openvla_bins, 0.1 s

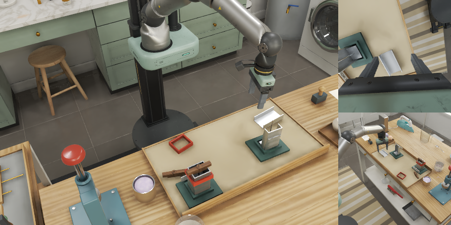R 321 -54 1174, -2 74 67, -17 -66 73, 80. Base. Camera 898, -6 -73 -68

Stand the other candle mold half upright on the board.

135 132 129 122 108 133 184 128 128 128
